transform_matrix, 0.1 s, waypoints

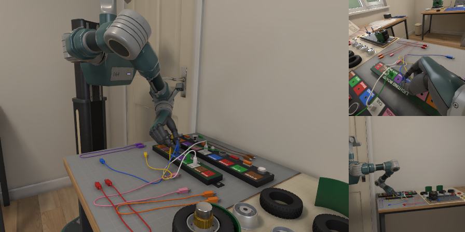R 472 -126 48, 68 -10 -73, -13 -99 1, 0, tips 16 37 124, 16 57 125, 7 45 63, -10 43 57, -22 42 51. Base. Camera 810 -708 293, -50 84 -21, 86 52 3
matrix: 0.721 -0.128 0.681 0.472 -0.086 -0.992 -0.095 -0.126 0.688 0.010 -0.726 0.048; gripper: 0.000; thumb: 0.016 0.037 0.124; index: 0.016 0.057 0.125; middle: 0.007 0.045 0.063; ring: -0.010 0.043 0.057; little: -0.022 0.042 0.051
base: 0.000 0.000 0.000

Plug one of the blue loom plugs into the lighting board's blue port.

matrix: 0.715 -0.133 0.686 0.472 -0.097 -0.991 -0.091 -0.126 0.692 -0.001 -0.722 0.044; thumb: 0.016 0.043 0.122; index: 0.017 0.052 0.123; ring: -0.011 0.042 0.058
